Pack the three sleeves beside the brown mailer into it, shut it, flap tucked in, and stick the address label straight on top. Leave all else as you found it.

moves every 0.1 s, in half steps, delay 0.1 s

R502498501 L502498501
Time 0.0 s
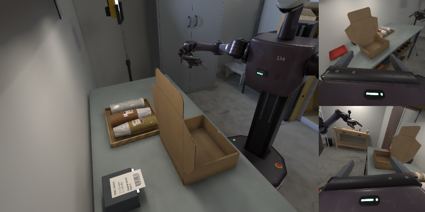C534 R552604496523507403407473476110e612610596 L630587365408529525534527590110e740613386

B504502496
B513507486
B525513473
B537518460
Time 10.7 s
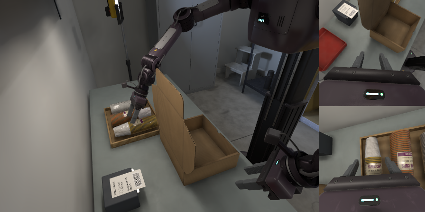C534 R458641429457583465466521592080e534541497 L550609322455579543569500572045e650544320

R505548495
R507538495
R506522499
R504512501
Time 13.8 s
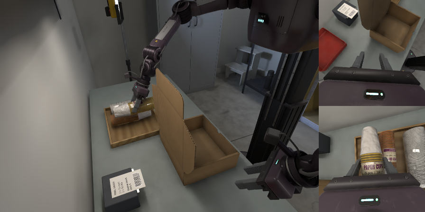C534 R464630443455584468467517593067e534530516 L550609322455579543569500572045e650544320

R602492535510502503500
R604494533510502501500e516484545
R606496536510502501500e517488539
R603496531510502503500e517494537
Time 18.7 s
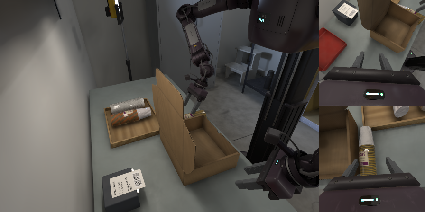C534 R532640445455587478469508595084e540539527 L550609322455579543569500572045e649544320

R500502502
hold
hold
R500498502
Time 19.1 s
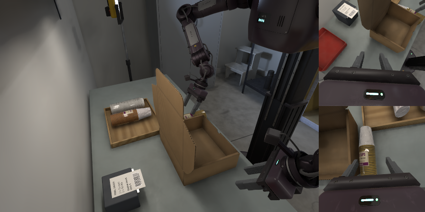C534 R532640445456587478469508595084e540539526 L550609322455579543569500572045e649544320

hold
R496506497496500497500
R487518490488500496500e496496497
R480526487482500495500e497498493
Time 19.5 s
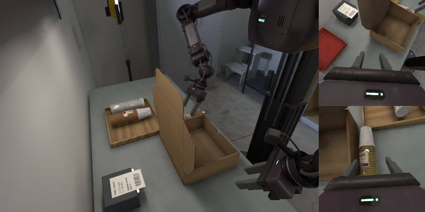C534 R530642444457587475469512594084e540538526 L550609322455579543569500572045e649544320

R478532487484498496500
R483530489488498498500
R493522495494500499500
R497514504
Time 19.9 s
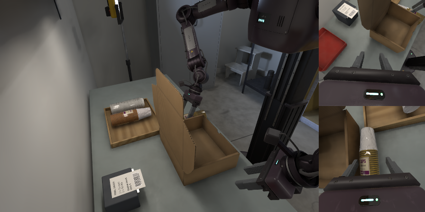C534 R527649441459585467469521593084e540540525 L549609322455579543569500572045e649544320

R496508512
R495506520
R493506523
R493506517e510506516
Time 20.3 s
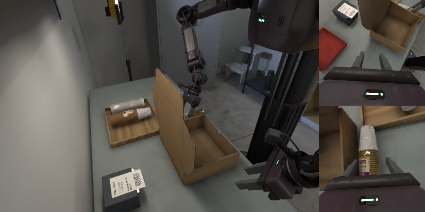C534 R525650444459585467469521593084e541540526 L550609322455579543569500572045e649544320

R497508508e511514510
R500512498e505516497
R501516490
R502514486
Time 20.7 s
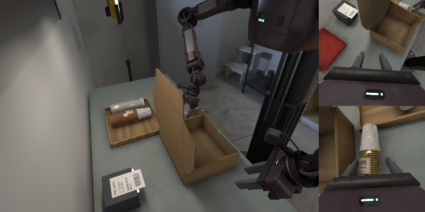C534 R525653444459585467469521593084e542543526 L550609323455579543569500572045e649544320

R499508490
R501504496
hold
hold
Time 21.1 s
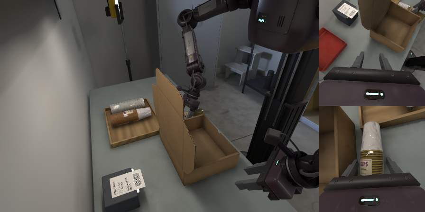C534 R525654442459585467469521593084e542545524 L550609322455579543569500572045e649544320

R502498502500500500479
hold
R502500500
hold
hold
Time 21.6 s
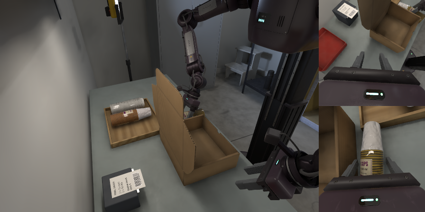C534 R525655441459585467469521593071e542545524 L550609322455579543569500572045e649544320

hold
hold
hold
R499476508500500500495
R497448510
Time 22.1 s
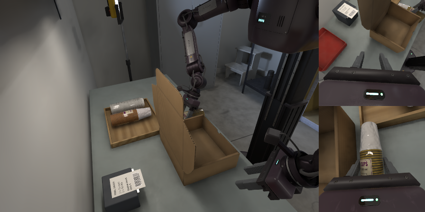C534 R525654442459585468469520593067e542544525 L550609322455579543569500572045e649544320

R495422505506500503500
R495410495515500506500
R498414471521500507500
R501426450523502507500
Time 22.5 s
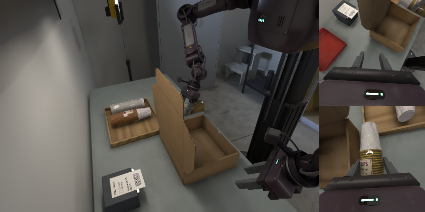C534 R524637441457586474468513594067e540538526 L550609323455579543569500572045e649544320

R509450426515502506500e471522397
R518476406
R523492396496500499500
R527498395492500499500
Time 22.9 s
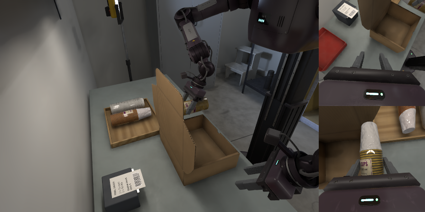C534 R526629423454587481469504595066e536544505 L549610322455579543569500572045e649544320

R527500397490500499500
R529500395490500497500
R527502395490500497500
R527500395490500499500
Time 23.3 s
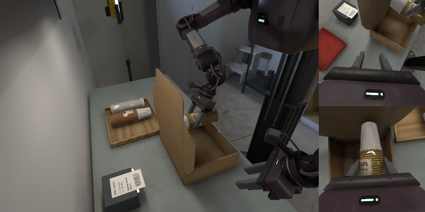C534 R532629400456586476469511595067e538550485 L550609322455579542569500572045e650544320

R525500399490500499500
R524500404490498497500
R521498424492498497500
R516496448494500499500
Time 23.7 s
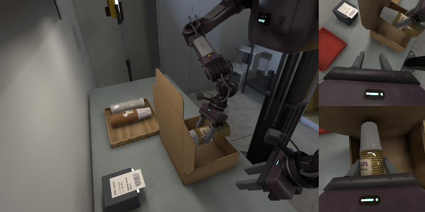C534 R537630377458586470469517594067e544551469 L550610322455579543569500572045e650544320

R508496475
hold
hold
hold
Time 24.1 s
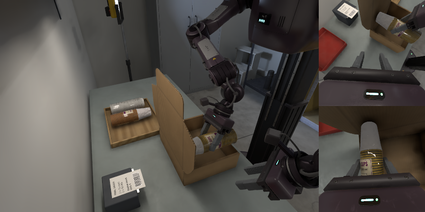C534 R538630372458585469469519593067e545552467 L550609322455579543569500572045e650544320

hold
R502498502
R498508502
R490526499
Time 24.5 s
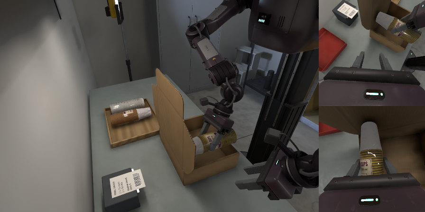C534 R538631372458585469469519593067e545552467 L550609322455579543569500572045e650544320

R488546500
R494562501
R500566502
R502558502
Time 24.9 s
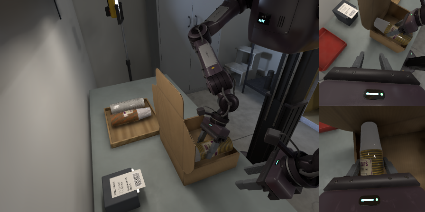C534 R536644371458585469470519593067e548554464 L549609322455579543569500572045e650544320

R501546504
R502534502
R499522504
R499514504
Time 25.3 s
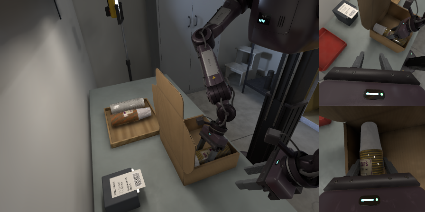C534 R535652371458585469469519593067e551557462 L550609322455579543569500572045e650544320

R500508502500500500510
R502504502500500500504
hold
hold
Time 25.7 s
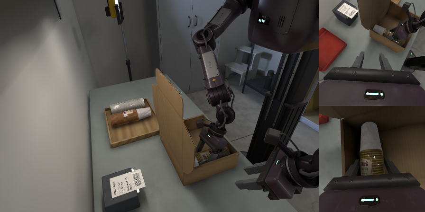C534 R535654371458585469469519593074e552558462 L550609322455579543569500572045e650544320

hold
hold
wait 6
R503474508
R502448514
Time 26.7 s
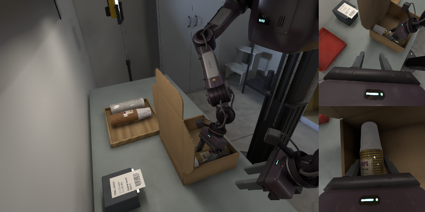C534 R535653372458585469469519593071e551557463 L550609322455579543569500572045e650544320

R501426518e468472524
R498416526500500500514
R490426543502500500500
R479450562504500501500
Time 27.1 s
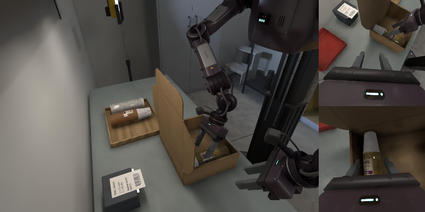C534 R535637376458585469469519593071e543551471 L550609322455579543569500572045e650544320

R468472580506500503500
R460488593506502503500
R457494601506502503500
R457496601506500503500
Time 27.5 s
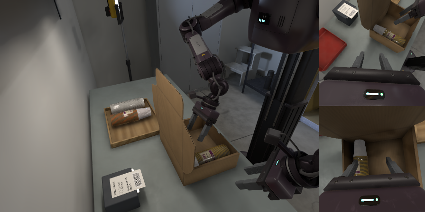C534 R527632394456585472470515594085e537547488 L550609322455579543569500572045e650544320

R459496599508500503500
R459496599508500503500
R457494599506502503500e494466572
R455494599506502503500
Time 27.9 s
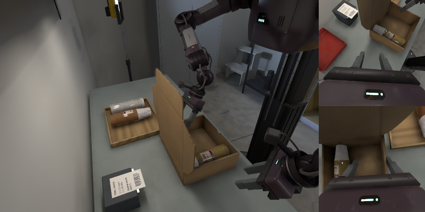C534 R518631416454586476469510595085e534541506 L550609322455579543569500572045e650544320

R452496596508500503500
R446500593508500503500
R435502584506500503500
R427506574506500503500
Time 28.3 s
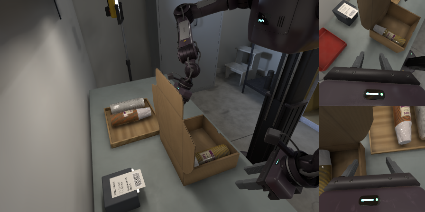C534 R506631436452586481470504595085e536534520 L550609322455579543569500572045e650544320

R414510560506502503500
R408514549506502503500
R404516537506500503500e491492480
R403516526504500503500
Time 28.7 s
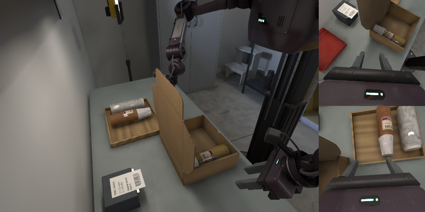C534 R487634448450585485470499595085e536532522 L550609322455579543569500572045e649544320

R404514522504500503500
R412516522504500503500
R431512516504502503500
R454508511
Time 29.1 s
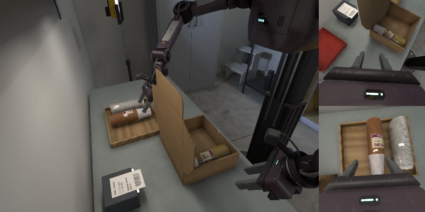C534 R466637453449585488470496595085e534534514 L549610322455579543569500572045e650544320

R477502507
hold
hold
hold
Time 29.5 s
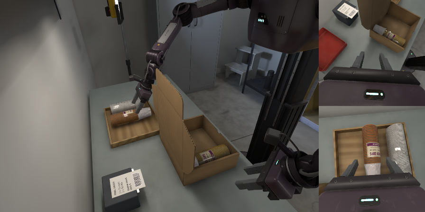C534 R461638454449585489471495596085e534535512 L550609322455579543569500572045e650544320

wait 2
R502500502
hold
R504500503
hold
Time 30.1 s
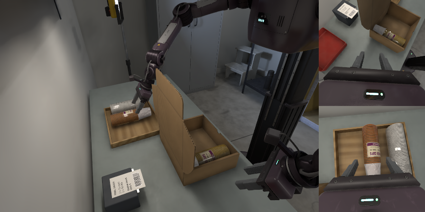C534 R461638454448585489471495596085e534535512 L550609322455579543569500572045e650544320

hold
hold
R492516501500498500500
R480532497
R473546494
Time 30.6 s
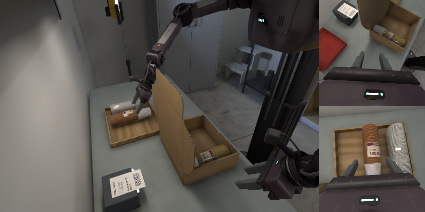C534 R460641453449585488470495595085e534538509 L550609322455579543569500572045e650544320

R471548494
R478538497
R486524500
R494514501
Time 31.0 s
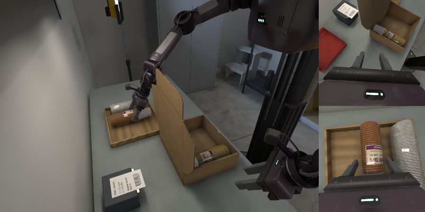C534 R454650452449585488470495595085e535545499 L549610322455579543569500572045e650544320

R498506502500500502478
R499504504
R500502502
hold
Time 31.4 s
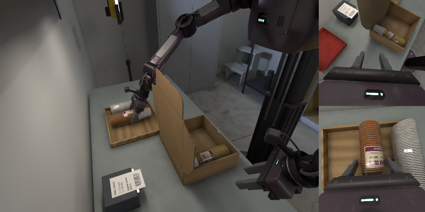C534 R453653452448585488470495595085e536546497 L550609322455579543569500572045e650544320

hold
hold
hold
hold
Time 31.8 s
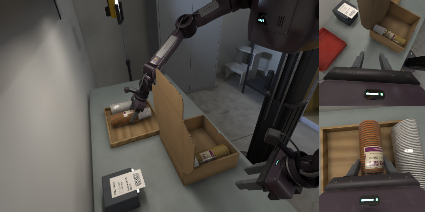C534 R453653451448585488470495595067e536546497 L549609322455579543569500572045e650544320

R504496503500500500495
hold
R502498502
hold
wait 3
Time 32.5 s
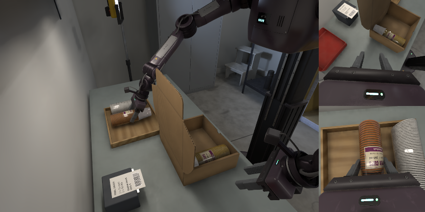C534 R453653451448585488470495595066e536546497 L550609322455579543569500572045e650544320

R503496505
hold
hold
hold
R504474501
